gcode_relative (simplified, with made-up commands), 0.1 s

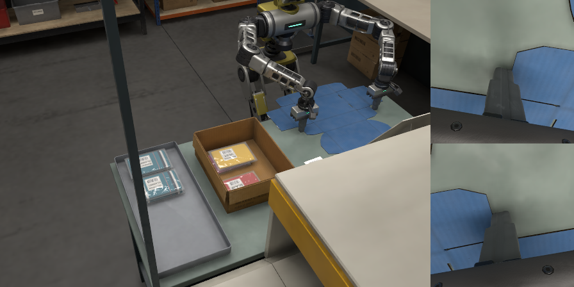R 529 -197 12, 0 -1 -100, -3 -100 1, 0. L 539 206 14, 0 0 -100, -2 -100 0, 0. Base. Camera 1684 -1149 1200, -68 31 -66, 42 91 0

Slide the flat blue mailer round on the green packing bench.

T1 G91 G1 X0.0 Y0.4 Z3.1
T2 G91 G1 X0.1 Y-0.3 Z3.3
